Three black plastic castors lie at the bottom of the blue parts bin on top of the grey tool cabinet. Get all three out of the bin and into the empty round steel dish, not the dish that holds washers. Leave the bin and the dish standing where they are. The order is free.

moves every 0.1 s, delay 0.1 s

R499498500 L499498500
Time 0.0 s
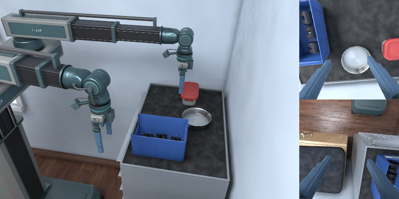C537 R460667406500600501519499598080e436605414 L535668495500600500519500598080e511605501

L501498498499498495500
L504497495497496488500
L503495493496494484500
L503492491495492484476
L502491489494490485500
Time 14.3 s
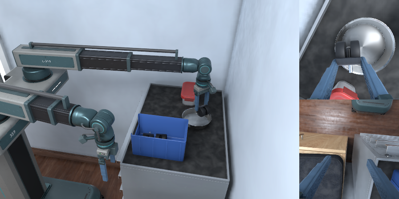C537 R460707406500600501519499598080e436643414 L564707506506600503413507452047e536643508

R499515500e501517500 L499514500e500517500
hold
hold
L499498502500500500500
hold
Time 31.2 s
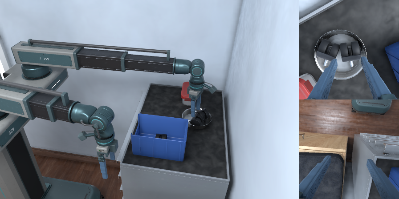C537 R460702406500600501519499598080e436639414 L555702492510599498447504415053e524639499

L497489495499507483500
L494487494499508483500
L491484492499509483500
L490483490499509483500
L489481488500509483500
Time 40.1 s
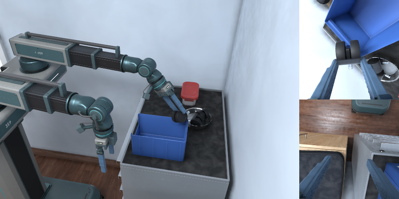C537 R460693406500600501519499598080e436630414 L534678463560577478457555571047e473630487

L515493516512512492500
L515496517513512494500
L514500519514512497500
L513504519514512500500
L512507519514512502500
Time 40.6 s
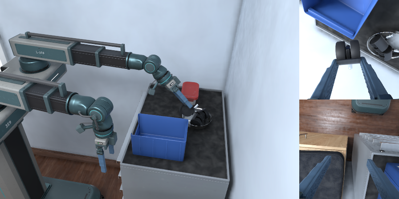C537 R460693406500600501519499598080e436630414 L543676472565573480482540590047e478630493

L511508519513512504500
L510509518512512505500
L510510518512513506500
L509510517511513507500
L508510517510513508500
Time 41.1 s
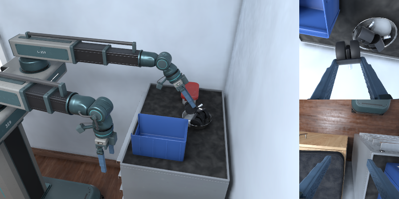C537 R460693406500600501519499598080e436630414 L549682482555582484503517599047e490630498

L507510517510513509500
L507510517509514510500
L506509517508514510500
L505508516507513511500
L503507515506513512500
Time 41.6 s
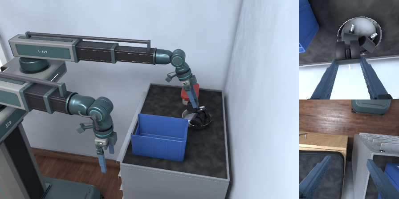C537 R460693406500600501519499598080e436630414 L554688491537592488527502596047e506630504

L502506515505513513500
L500505514504512513500
L499503513504511514500
L496502511503510516500
L495499509502508515500
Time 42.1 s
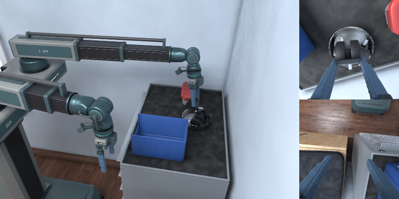C537 R460693406500600501519499598080e436630414 L555692499511599491548503588047e523630509

L496498505501505509500
hold
L498497500501500501500
hold
hold
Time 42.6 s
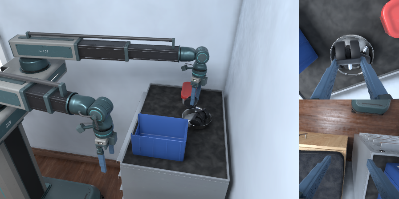C537 R459693406500600501519499598080e436630414 L554693501495600493554509584047e532630510

L500498499
hold
L500498499
hold
hold
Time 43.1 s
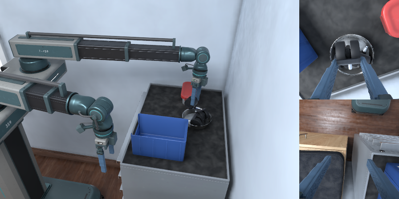C537 R460693406500600501519499598080e436630414 L554693501495600493554509584047e532630509

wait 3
R499503501e501505500 L499502500e500505501
R499511501e501513500 L499510500e500513501
R499520500e501519500 L499519500e500519501
R499525500e501522500 L499524500e499522500
R499528500e501522500 L499527500e499522500
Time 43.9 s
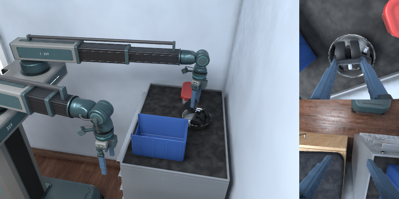C537 R460698406500600501519499598080e436635414 L554698501495600493554509584047e532635509

R499526500e501522500 L499526500e499522500
R499525500e501522500 L499525500499500500500e500522501
R499521500e501522500 L499520500e500522502
R499513500e501515500 L499512501e500515501
hold
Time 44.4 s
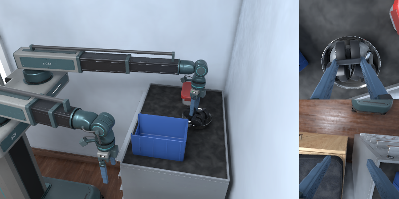C537 R460710406500600501519499598080e436647414 L554710501495600493554509584047e532647509

L498497501
hold
hold
L498498500500500500515
L498498500500500500506
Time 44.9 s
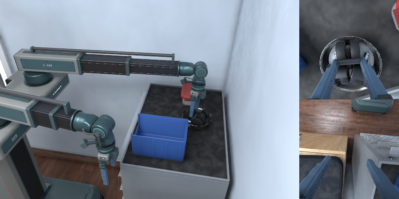C537 R460712406500600501519499598080e436649414 L554711501496600492554509584047e532649510

hold
hold
hold
hold
hold
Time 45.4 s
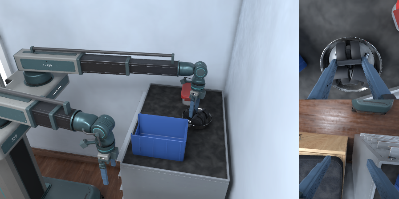C537 R460711406500600501519499598080e436649414 L554711501495600492554509584053e532649510

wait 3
R499496500 L499496501
R499491500e500492500 L499490501e501492500
R499483501e500485500 L499483500e501485499
R499476501e500480500 L499475500e501480500
R499471500e500478500 L499470500e502478500
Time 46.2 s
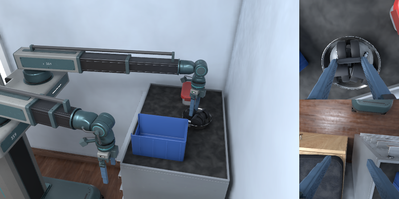C537 R460708406500600501519499598080e436645414 L554708501495600492554509584053e532645510

R499469500e500478500 L499469501e502478501
R499470500e500478500 L499470500e501478500
R499470500e500478500 L499470500e501478499
R499470500e500478500 L499470500e501478499
R499470500e500478500 L499469500e501478500
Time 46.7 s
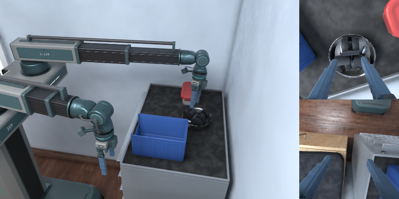C537 R460696406500600501519499598080e436633414 L554695501495600492554510584053e532633510

R499471500e500478500 L499470500e501478500
R499475501e500478500 L499474500e500478499
R499482501e500484500 L499482500e500484498
hold
hold
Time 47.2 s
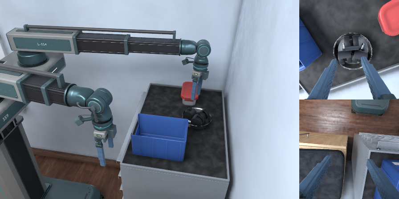C537 R460684406500600501519499598080e436621414 L554684501495600492554509584053e532621509

hold
L499498501
hold
hold
hold
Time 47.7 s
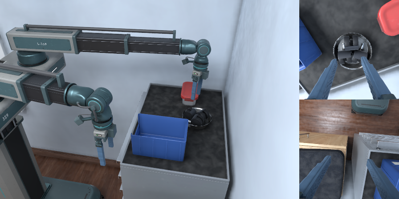C537 R460684406500600501519499598080e436621414 L554684501495600492554509584053e532621510

hold
hold
hold
hold
hold
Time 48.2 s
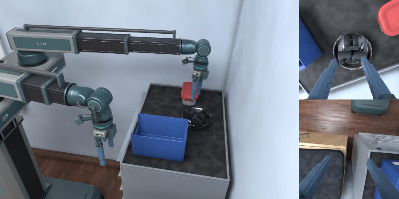C537 R460684406500600501519499598080e436621414 L554684501495600492554509584053e532621510

hold
hold
hold
hold
hold
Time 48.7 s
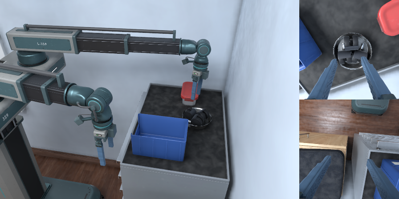C537 R460684406500600501519499598080e436621414 L554684501495600492554509584053e532621510

done
